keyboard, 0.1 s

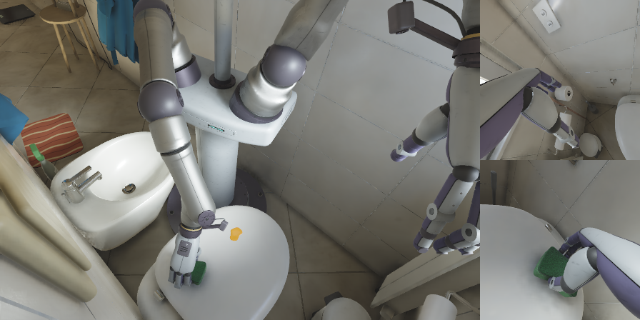R -96 890 272, 0 100 -1, -28 -1 -96, 45, tips 17 20 137, 25 81 138, 6 81 138, -14 78 134. L 233 277 182, 0 100 0, 5 0 100, 106, tips 17 12 136, 28 -115 137, 6 -116 138, -18 -116 134. Camera 1380, 5 78 63, 100 -6 0

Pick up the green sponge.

R> d2 r14 w4 q2 x14
